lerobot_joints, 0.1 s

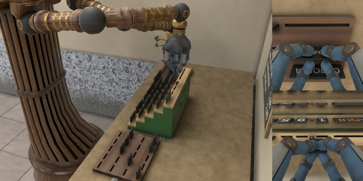R joints 26 101 -97 75 103 -87 8, 806 -121 278, -1 -1 -100, 77 64 -1, 6, tips 0 -13 177, 12 -1 176, -2 13 176, -13 1 177. L joints -33 86 106 96 -80 -73 -115, 710 368 60, 7 -1 -100, -64 76 -5, 27, tips 0 24 179, 24 0 179, 0 -23 178, -24 0 179. Torso joints 328. Base. Camera 972 -1360 880, -25 82 -51, 96 29 -1
{"right_j1.pos": 26.2, "right_j2.pos": 101.3, "right_j3.pos": -96.9, "right_j4.pos": 75.0, "right_j5.pos": 102.5, "right_j6.pos": -86.7, "right_j7.pos": 8.1, "right_grip.pos": 3, "right_thumb_x.pos": 0.0, "right_thumb_y.pos": -13.0, "right_thumb_z.pos": 176.7, "right_index_x.pos": 11.8, "right_index_y.pos": -1.5, "right_index_z.pos": 176.4, "right_middle_x.pos": -1.6, "right_middle_y.pos": 12.7, "right_middle_z.pos": 176.5, "right_ring_x.pos": -13.4, "right_ring_y.pos": 0.9, "right_ring_z.pos": 176.9, "left_j1.pos": -33.3, "left_j2.pos": 86.1, "left_j3.pos": 105.7, "left_j4.pos": 96.4, "left_j5.pos": -79.8, "left_j6.pos": -73.4, "left_j7.pos": -115.4, "left_grip.pos": 14, "left_thumb_x.pos": 0.0, "left_thumb_y.pos": 23.8, "left_thumb_z.pos": 179.0, "left_index_x.pos": 24.0, "left_index_y.pos": 0.1, "left_index_z.pos": 178.8, "left_middle_x.pos": -0.4, "left_middle_y.pos": -23.2, "left_middle_z.pos": 178.4, "left_ring_x.pos": -24.0, "left_ring_y.pos": -0.1, "left_ring_z.pos": 179.0, "t1.pos": 327.8, "forward.pos": 0.0, "left.pos": 0.0, "turn_left.pos": 0.0}

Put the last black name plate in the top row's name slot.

{"right_j1.pos": 24.2, "right_j2.pos": 100.2, "right_j3.pos": -97.2, "right_j4.pos": 72.8, "right_j5.pos": 101.4, "right_j6.pos": -86.1, "right_j7.pos": 8.0, "right_grip.pos": 0, "right_thumb_x.pos": -1.0, "right_thumb_y.pos": 2.0, "right_thumb_z.pos": 166.7, "right_index_x.pos": -9.3, "right_index_y.pos": 7.5, "right_index_z.pos": 162.4, "right_middle_x.pos": 5.4, "right_middle_y.pos": -7.3, "right_middle_z.pos": 163.5, "right_ring_x.pos": 8.6, "right_ring_y.pos": -10.0, "right_ring_z.pos": 161.9, "left_j1.pos": -33.4, "left_j2.pos": 86.1, "left_j3.pos": 105.7, "left_j4.pos": 96.4, "left_j5.pos": -79.9, "left_j6.pos": -73.5, "left_j7.pos": -115.5, "left_grip.pos": 14, "left_thumb_x.pos": 0.0, "left_thumb_y.pos": 23.5, "left_thumb_z.pos": 178.4, "left_index_x.pos": 24.1, "left_index_y.pos": 0.2, "left_index_z.pos": 178.8, "left_middle_x.pos": -0.3, "left_middle_y.pos": -23.5, "left_middle_z.pos": 178.6, "left_ring_x.pos": -23.9, "left_ring_y.pos": -0.1, "left_ring_z.pos": 179.0, "t1.pos": 327.3, "forward.pos": 0.2, "left.pos": -0.1, "turn_left.pos": 0.0}
